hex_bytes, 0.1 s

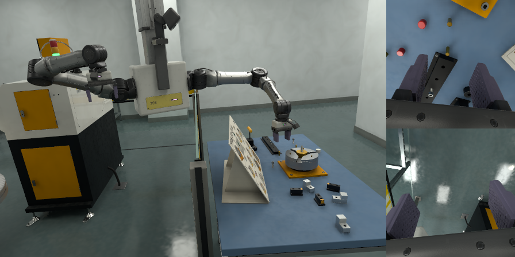R -392 165 1069, 0 100 0, -94 0 -35, 94. L 440 514 1324, 0 100 0, -97 0 -23, 58. Base. Camera 628, -3 30 95, 100 9 0

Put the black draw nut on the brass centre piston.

8008008008008008000006C686882F8037EB77762C800800800
